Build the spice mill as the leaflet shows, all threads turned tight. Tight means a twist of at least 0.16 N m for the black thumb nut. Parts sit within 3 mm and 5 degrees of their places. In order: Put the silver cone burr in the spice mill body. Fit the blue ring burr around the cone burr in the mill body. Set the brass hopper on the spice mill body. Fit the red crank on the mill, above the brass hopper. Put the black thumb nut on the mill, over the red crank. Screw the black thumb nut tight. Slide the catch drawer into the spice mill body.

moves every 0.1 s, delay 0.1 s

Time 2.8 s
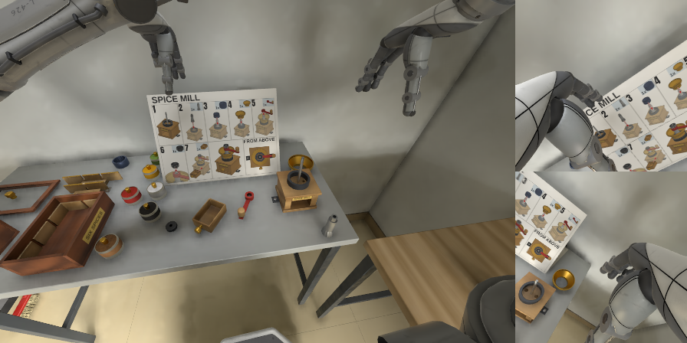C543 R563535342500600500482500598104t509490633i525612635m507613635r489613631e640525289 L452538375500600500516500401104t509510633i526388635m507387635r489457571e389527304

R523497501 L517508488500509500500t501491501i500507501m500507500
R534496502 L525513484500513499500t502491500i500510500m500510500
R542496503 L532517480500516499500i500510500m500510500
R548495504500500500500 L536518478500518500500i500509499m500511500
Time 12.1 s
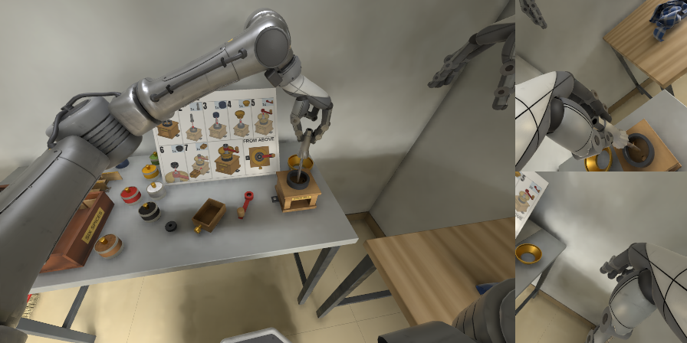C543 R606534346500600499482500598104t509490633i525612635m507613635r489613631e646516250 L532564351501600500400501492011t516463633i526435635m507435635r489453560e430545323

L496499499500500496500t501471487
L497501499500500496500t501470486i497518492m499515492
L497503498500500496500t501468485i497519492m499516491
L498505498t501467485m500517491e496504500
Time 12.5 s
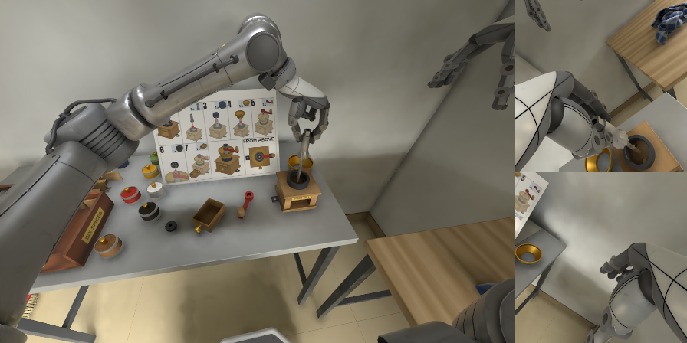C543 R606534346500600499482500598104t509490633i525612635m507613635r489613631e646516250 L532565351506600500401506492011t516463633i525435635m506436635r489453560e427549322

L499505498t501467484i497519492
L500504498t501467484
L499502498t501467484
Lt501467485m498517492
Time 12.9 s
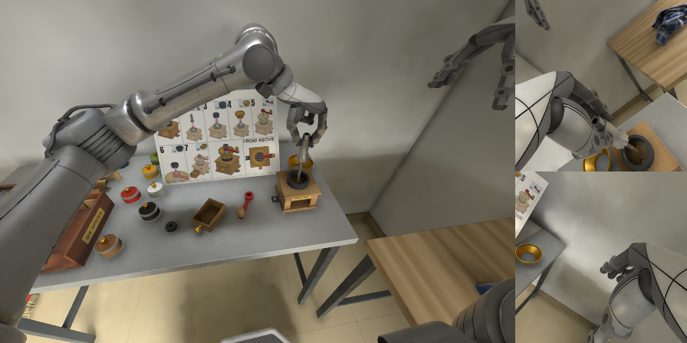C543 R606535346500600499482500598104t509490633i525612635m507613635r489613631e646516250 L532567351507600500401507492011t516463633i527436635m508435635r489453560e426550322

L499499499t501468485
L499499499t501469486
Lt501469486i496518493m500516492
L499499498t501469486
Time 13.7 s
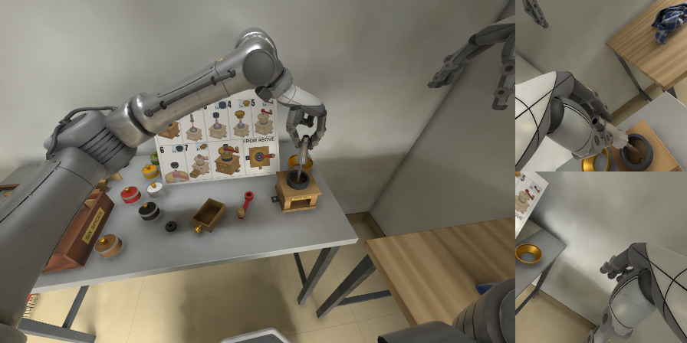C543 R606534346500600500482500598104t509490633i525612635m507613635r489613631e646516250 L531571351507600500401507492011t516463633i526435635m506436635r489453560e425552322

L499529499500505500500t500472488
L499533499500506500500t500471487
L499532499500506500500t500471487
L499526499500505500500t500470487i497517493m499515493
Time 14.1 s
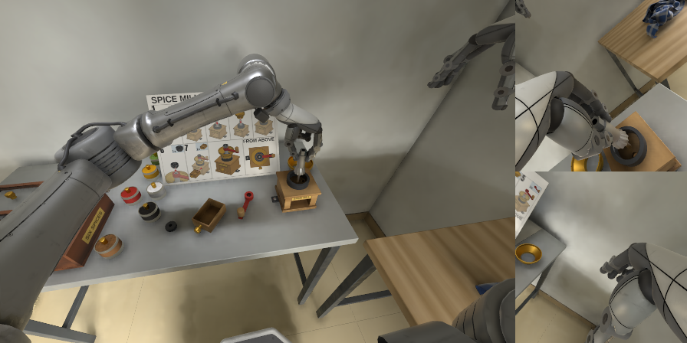C543 R606535346500600499482500598104t509490633i525612635m507613635r489613631e646516250 L532583351507600500400507500011t516463633i526435635m507435635r489453560e425561321

L499516498t501469486i497518492m499516492
L499507498t501469486
Lt500469486i496518492
Lt500469486
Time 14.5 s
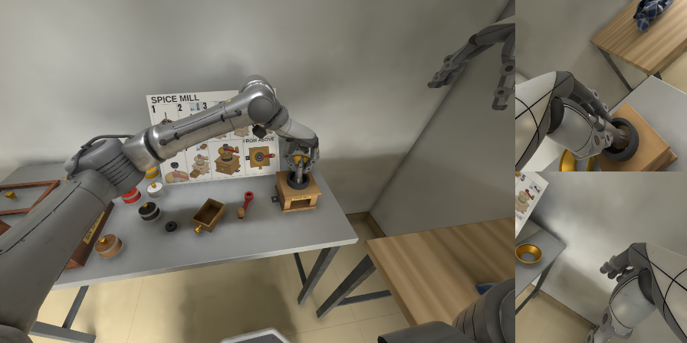C543 R606535346500600499482500598104t509490633i525612635m507613635r489613631e646516250 L532589351507600499400507503011t516463633i527436635m506436635r489453560e425564321

Lt500469486
Lt500469486
L499500499t500476490i497514494m500512494
Lt500491497i499505498m500504498
Lt500501500i500499500m500499500
hold
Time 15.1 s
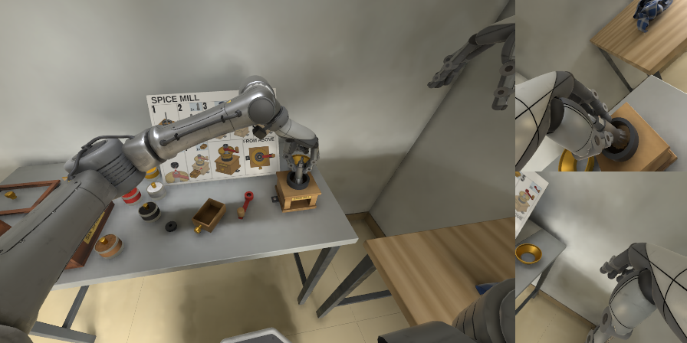C543 R606534346500600500482500598104t509490633i525612635m507613635r489613631e646516250 L532589351507600499400507503012t516463633i526434635m506435635r489453560e425564321

Lt500501500
Lt500501500i499500500m500499500
Lt500503500i500498500m500497500
Lt499507500i500493500m500493500r500501503
Lt499508501i500490500m500492500r500503506
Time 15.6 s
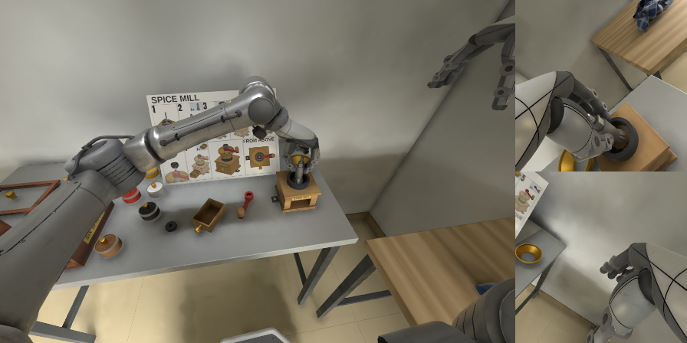C543 R606535346500600499482500598104t509490633i525612635m507613635r489613631e646516250 L532590351507600499400507503019t516467633i526431635m506431635r489453560e425564321

Li499494500r500503507
Li499499500r500502507
Li500501500
L499498499t500502500i500499500m500499500r500500503
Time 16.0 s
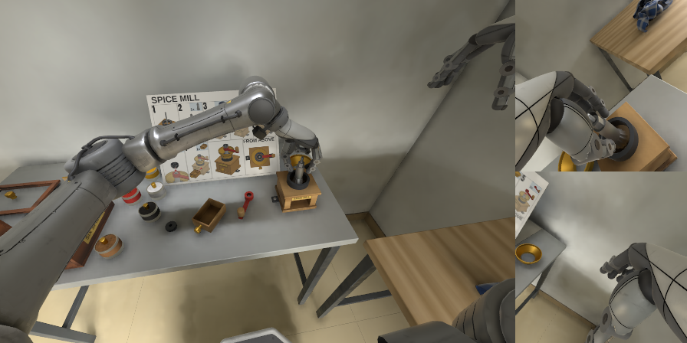C543 R606535346500600499482500598104t509490633i525612635m507613635r489613631e646516250 L532590351507600499400507503033t515474634i525425635m506424635r489457570e425564321

L499494499t499505500i500495500m500496500
L499488498t499508500i500492500m500492500
L499479498t498510500i500490500m500490500
L498471499t498510500i500490500m500489500
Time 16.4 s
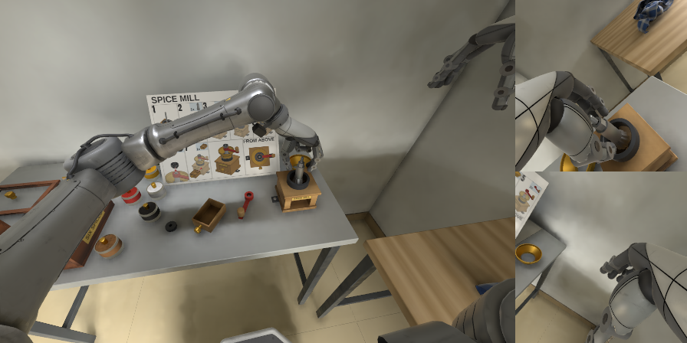C543 R606535346500600499482500598104t509490633i525612635m507613635r489613631e646516250 L531586351507600499400507503046t514480634i526418635m506418635r489457571e426561321

L492466499500499500500i500493500
L485468499500498500500
L474475500500496500500
L465485500500494500500
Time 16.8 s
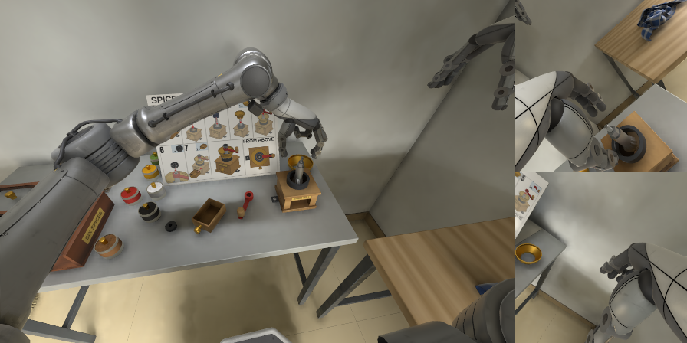C543 R606535346500600499482500598104t509490633i525612635m507613635r489613631e646516250 L527573351507600500400507501062t512488634i526410635m506409635r489457571e421554321

L456496501500492501500
L449505501500492501500
L446509501499491501500e454506482
L445510501499491501500
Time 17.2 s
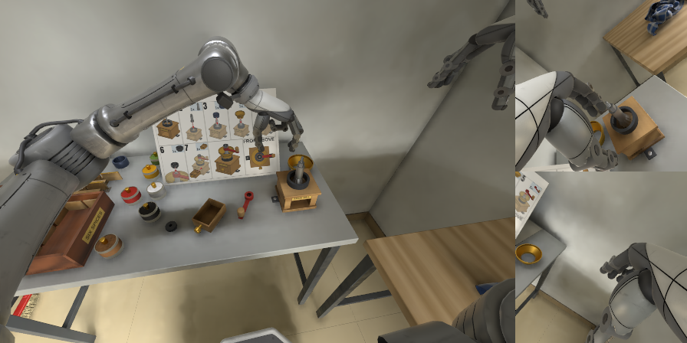C543 R606534346500600500482500598104t509490633i525612635m507613635r489613631e646516250 L508573352507600501401507489063t512488634i526410635m506409635r489457571e403556315

L445511501500491501500
L445511501500491501500
L445510501499490501500
L445510501499491501500
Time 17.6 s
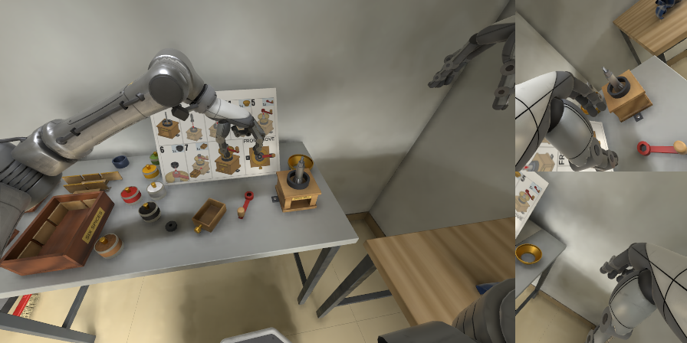C543 R606534346500600500482500598104t509490633i525612635m507613635r489613631e647516250 L482578353505600501404506473063t512488634i526410635m506409635r489457571e385560305

L445510501500491501500
L445511501500491502500
L445510501499491502500
L445510502499491501500
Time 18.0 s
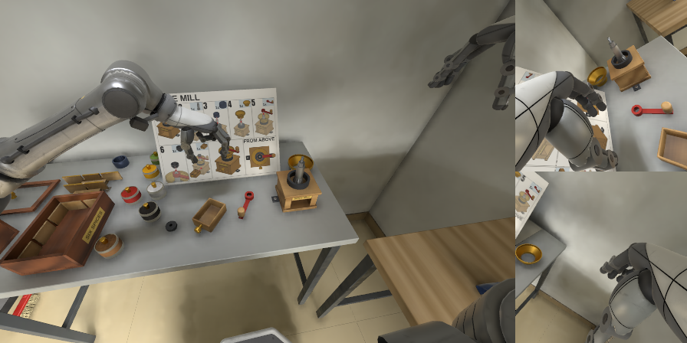C543 R606534346500600500482500598104t509490633i525612635m507613635r489613631e647516250 L459583354504600501408504461063t512488634i526410635m506409635r489457571e371562291

L445510502500490501500
L445511501500490501500
L446511502499491501500
L446511504499491501500
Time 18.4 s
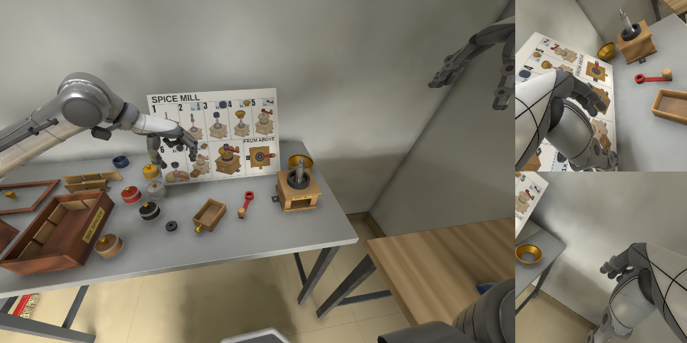C543 R606534346500600500482500598104t509490633i525612635m507613635r489613631e647516251 L436588356503600501415503448063t512488634i526410635m506409635r489457571e360562277

L447510508500491501500
L449510512500490501500
L451511518500490502500e496499492
L452511523500491502500e499498498
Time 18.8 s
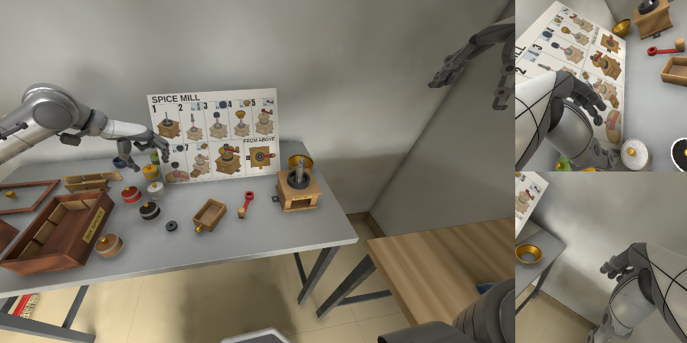C543 R606534346500600500482500598104t509490633i525612635m507613635r489613631e647516251 L414593361502600501423502437063t512488634i526410635m506409635r489457571e356562270

L454510527500491501500
L455510530500492501500
L456510531500493501500
L456510531500494501500
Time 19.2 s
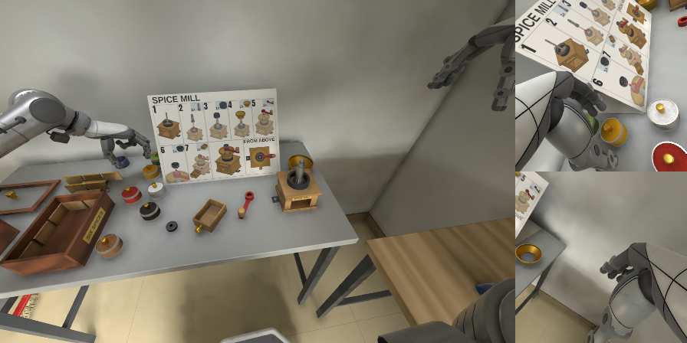C543 R606535346500600500482500598104t509490633i525612635m507613635r489613631e647516250 L394597374501600500431501428063t512488634i526410635m506409635r489457571e358563273

L456510531500495501500
L456510531501496502500
L460512528
L465512525501499501500
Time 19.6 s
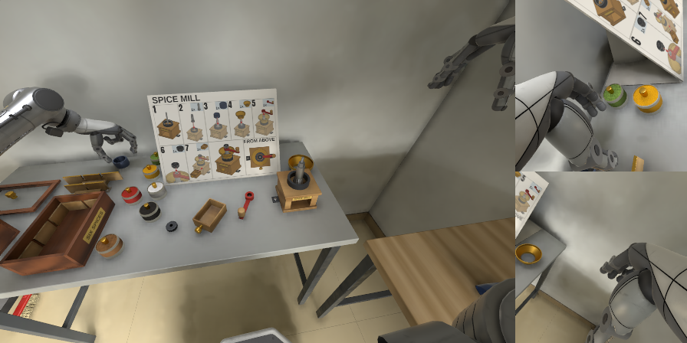C543 R606535346500600500482500598104t509490633i525612635m507613635r489613631e647516250 L376603386501600500435500424063t512488634i526410635m506409635r489457571e365564283

L473511520501499501500
L481510514
L489507508500499502500
R500499498 L495505503
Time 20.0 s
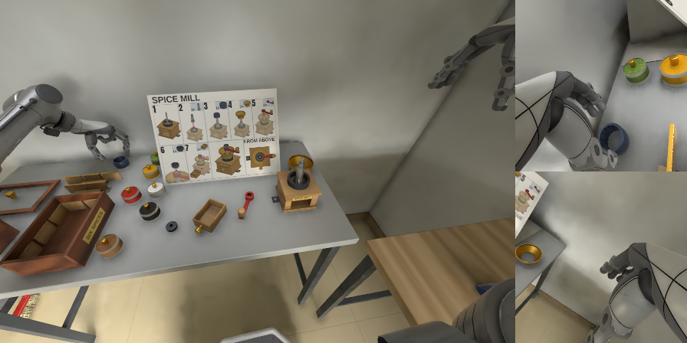C543 R606535346500600500482500598104t509490633i525612635m507613635r489613631e647516250 L367607393501600500436501424063t512488634i526410635m506409635r489457571e372563292

hold
hold
hold
hold
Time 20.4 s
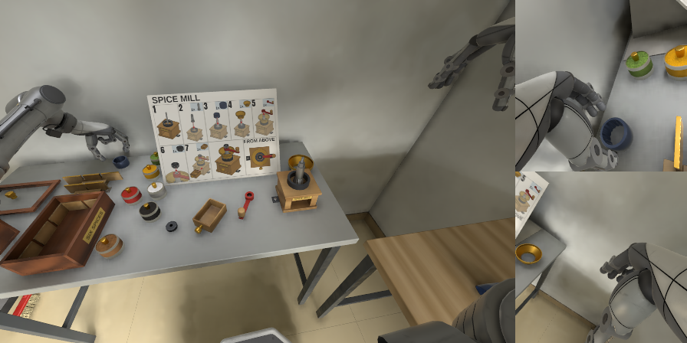C543 R606535346500600500482500598104t509490633i525612635m507613635r489613631e647516250 L366608393500600500436500423063t512488634i526410635m506409635r489457571e373563293

hold
hold
L501499499
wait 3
L501503498
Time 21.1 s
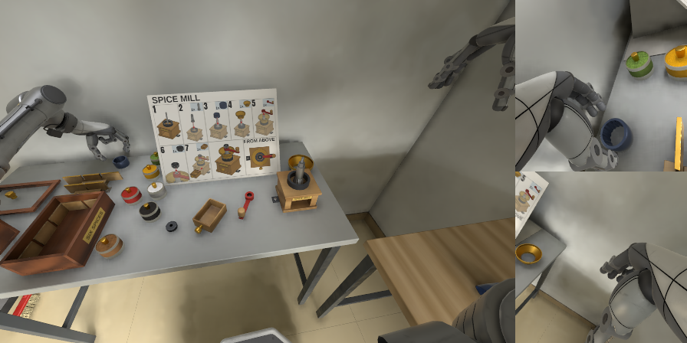C543 R606535346500600499482500598104t509490633i525612635m507613635r489613631e647516250 L367608394500600500436500423063t512488634i526410635m506409635r489457571e373563293

L501508498
L501514499
L501518499
L500515498
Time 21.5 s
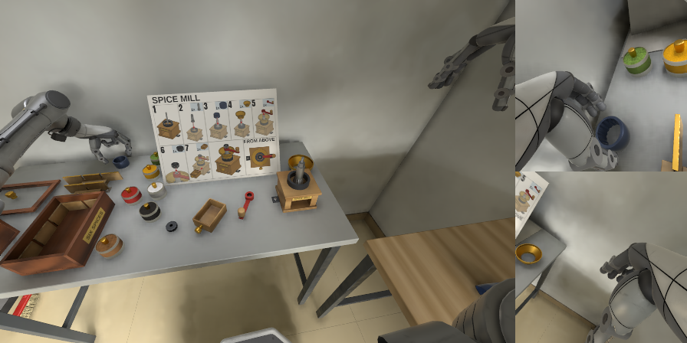C543 R606535346500600499482500598104t509490633i525612635m507613635r489613631e647516250 L367615393500600500436500423063t512488634i526410635m506409635r489457571e373566293

L500508498
hold
L501500499
Lt501497500i500502500m500502500
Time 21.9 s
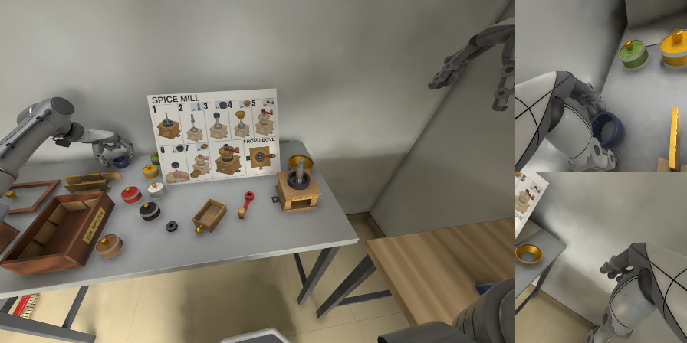C543 R606535346500600500482500598104t509490633i525612635m507613635r489613631e647516250 L367616394500600500436500423063t512488634i526410635m506409635r489457571e373567293

Lt501493500i500506500m500505500
Lt502490500i500509500m500508500
Lt501496500i500506500m500510500
Lt501497500i500505500m500505500
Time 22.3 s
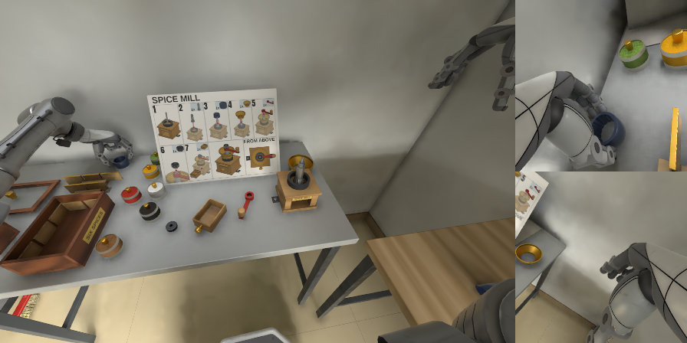C543 R606535346500600499482500598104t509490633i525612635m507613635r489613631e647516250 L367616394500600500436500423047t513481634i526418635m506418636r489457571e374567293

Lt500501500i500500501m501500500
Lt501485497i499506499m500506498r500500499
Lt503469492i499514497m500513496r500500497
Lt504460486i498520495m499519493
Lt504462487r500500497
Lt504461487i498522495m500520494r500500497
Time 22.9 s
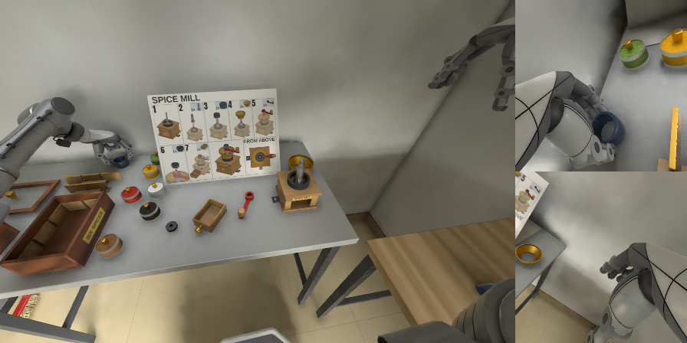C543 R606535346500600499482500598104t509490633i525612635m507613635r489613631e647516250 L367616394500600500436500423042t514477634i526419635m506419635r489457568e374567293

Lt503464488i498521495r500500497
Lt503468490i498518496m500517495r500499497
Lt502475493i497513497m499513496r500499497
L500494498t501483497i498509499m499509498r500499497
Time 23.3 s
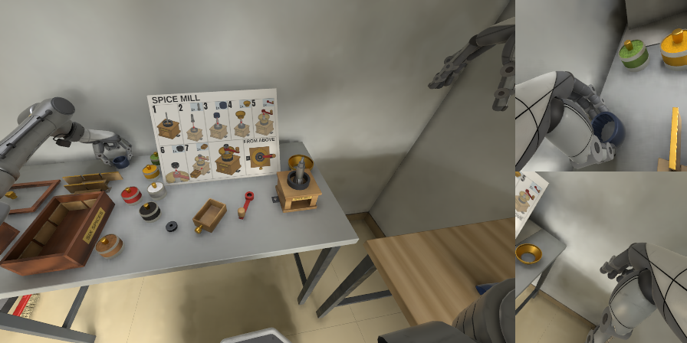C543 R606535346500600499482500598104t509490633i525612635m507613635r489613631e647516250 L367616394500600500436500423042t514478634i527420635m507419635r489456564e374567293

L500488498t500490498i499505499m500505499r500499497
L503480497t500489498r500499497
L506474494t501488498i499506499m500506499r500499498e493490495
L513469489t501482497i499509499m500509498r500499500e487490487
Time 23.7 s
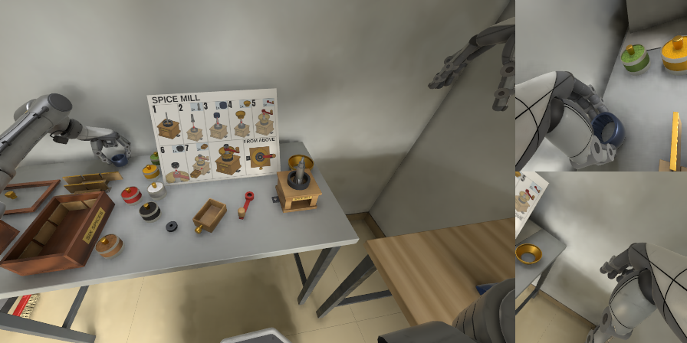C543 R606535346500600499482501598104t509490633i525612635m507613635r489613631e647516250 L368611393500600500436500423044t514479634i526419635m507419635r489455560e371564291

L521468484500501499500t502472493i498514497m500514496e485493483
L530473478t503468491i498516496m500516495e482495477
L537478473500502499500t503469491
L541482470t502471492i498515497m500515495
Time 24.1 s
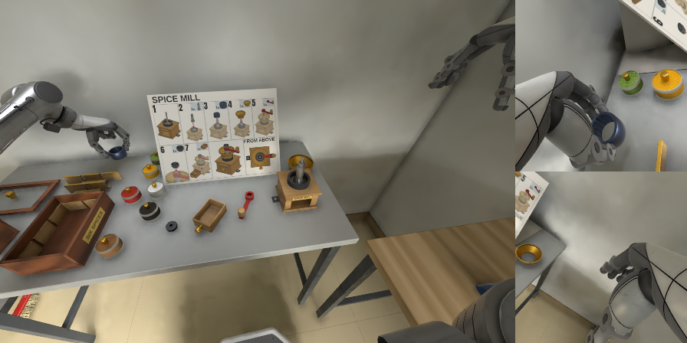C543 R606534346500600499482500598104t509490633i525612635m507613635r489613631e647516250 L378599386499600500435500424043t514479634i526420635m507420635r489454561e363562281

L543484469500503499500t502472493m500514496
L545485468500504499500t502474494i498513498m500513497
L545485468499505499500t502476495i498512498m500512497
L545485468499506499500t502479495i498511498m500511497
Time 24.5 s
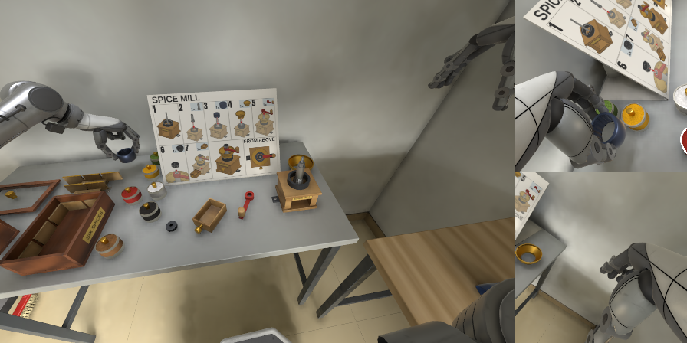C543 R606534346500600499482501598104t509490633i525612635m507613635r489613631e647516250 L399592371499600500431500427043t514479634i526420636m507420636r489454561e357561272

L545485469500507499500t501482496i499509498m500509497
L546484472500507499500t501484497i499508499m500508498
L547484475499507499500t501484497
L549485480499507499500t502480496i498510498m500510497
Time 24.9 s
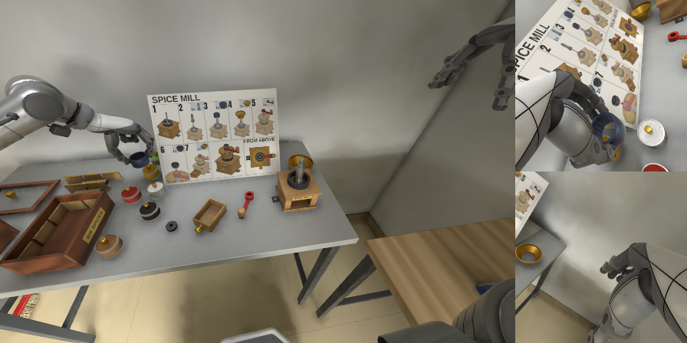C543 R606534346500600499482500598104t509490633i525612635m507613635r489613631e647516250 L418586360499600500424500434043t514479634i526420636m507419636r489454561e357559271

L551485486500508499500t502480496e510497519
L552485491500508499500t502480496e515496526
L553484494500507499500t502480496e521496533
L554484496500507500500t502479496e523498534
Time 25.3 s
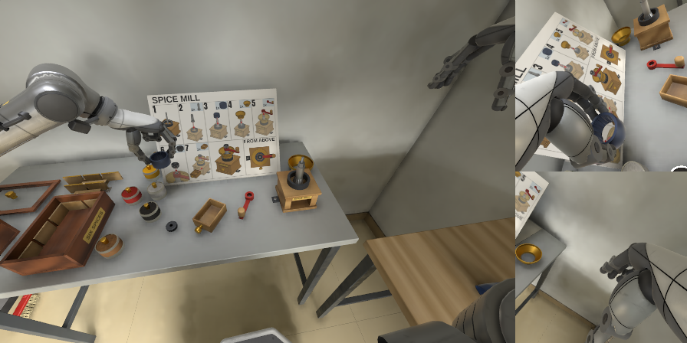C543 R606535346500600499482501598104t509490633i525612635m507613635r489613631e647516250 L437582355500600500418500442043t514479634i526420635m507420635r489454561e362558281

L554485497500507500500t502479495e526497535
L554484497500508499500t502478495i499511498e529495535
Re500503503 L553485496500508499500t502478495m500511497e530494534
L553484496500507499500t502477495
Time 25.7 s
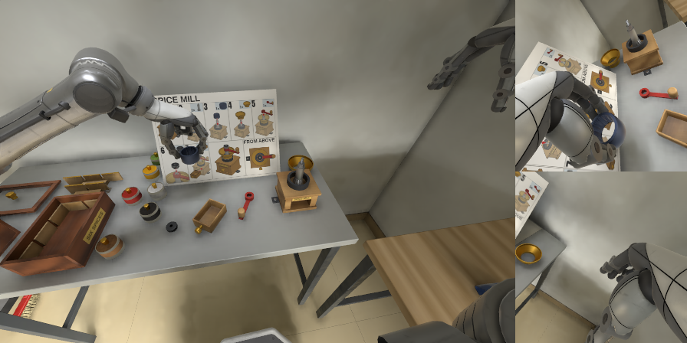C543 R606535346500600500482500598104t509490633i525612635m507613635r489613631e647516250 L463575354500600500412500453043t514479634i526420635m507420635r489454561e374555296

L553485496500507500500t502477495
L553484497500507500500t502478495
L553485497500507499500t502478495
L553484497501507499500t502478496
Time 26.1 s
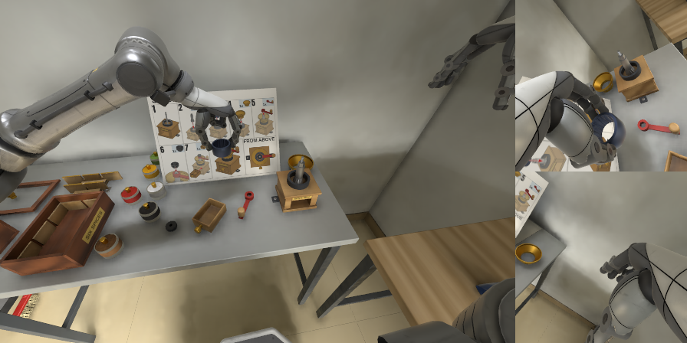C543 R606534346500600499482501598104t509490633i525612635m507613635r489613631e647516250 L486568353499600499408499462043t514479634i526420635m507420635r489454561e390550309

L553485496501507499500t502479496
L553485496501507499500t502479496
L553485496501507499500t502479496i498510498m500510497
L552485496500507499500t502480496
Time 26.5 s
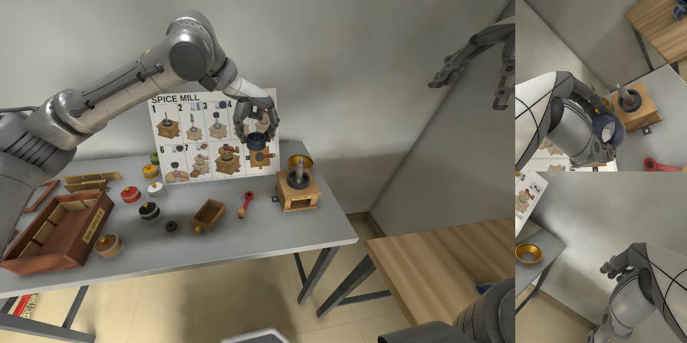C543 R606534346500600499482501598104t509490633i525612635m507613635r489613631e647516250 L506563352499600500404499471043t514479634i526420635m507420635r489454561e409545318

L550488496500507500500t502480496
L543496497501506500500t502480496
L534505497501505499500t502480496
L523516498t502480496
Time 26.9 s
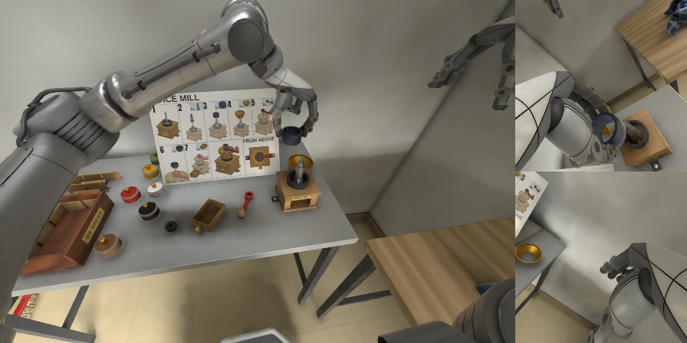C543 R606535346500600499482500598104t509490633i525612635m507613635r489613631e646516250 L526560351499600500402499480043t514479634i526420635m507420635r489454561e426542322

L514526498501502499500t502479496
L507536498t502479496
L502541499t502480496
L499541499t502480496e496524499
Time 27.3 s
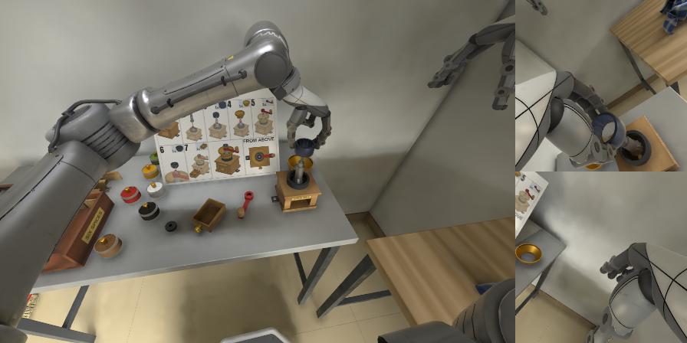C543 R606534346500600499482500598104t509490633i525612635m507613635r489613631e646516250 L533575351499600500402499483043t514479634i526420635m507420635r489454561e428552323

L499537498t502480496
L499529498t502479496
L499522499t502479496
L499513499t502480496
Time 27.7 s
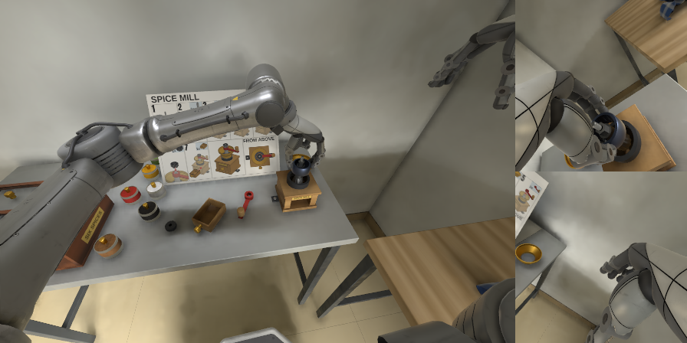C543 R606534346500600499482500598104t509490633i525612635m507613635r489613631e646516250 L533589351500600500402500483043t514479634i526420635m507420635r489454561e426559322

L499506499t502480496
L499501498500500500500
Lt502480496
Lt502479496
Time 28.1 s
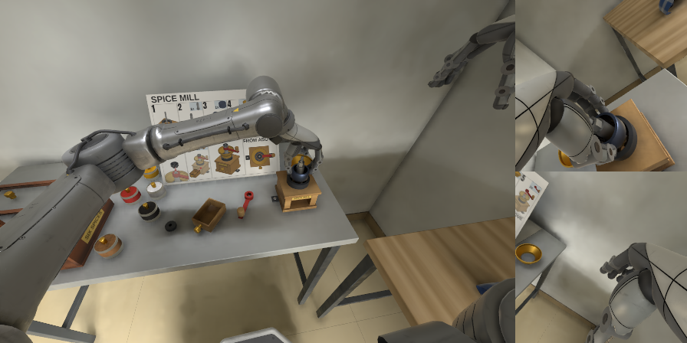C543 R606534346500600499482500598104t509490633i525612635m507613635r489613631e646516250 L533591351500600500402500483043t514479634i526420635m507420635r489454561e426561322

Lt503479496
Lt503480496
hold
L498498499
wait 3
L499499499
hold
L499500499501500500500
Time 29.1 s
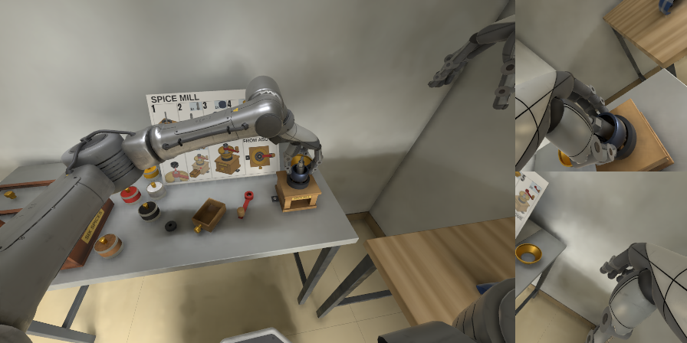C543 R606534346500600499482500598104t509490633i525612635m507613635r489613631e646516250 L532591351500600500402500483043t514479634i526420635m507420635r489454561e426561322

L499501499
L499503499501500500500
L499504498
L499505498
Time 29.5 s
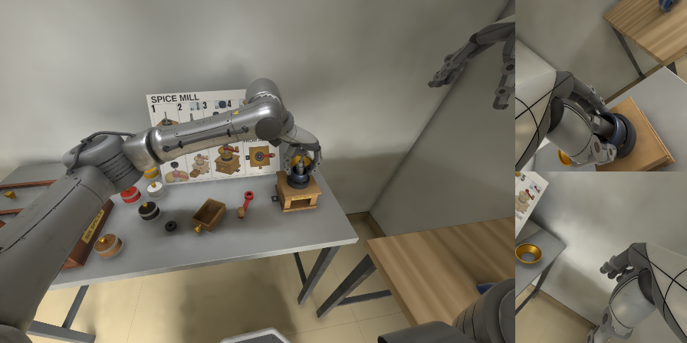C543 R606534346500600499482500598104t509490633i525612635m507613635r489613631e646516250 L532593351499600501402500483043t514479634i526420635m507420635r489454561e426562321

L499505499
L500504499
L500503499
hold
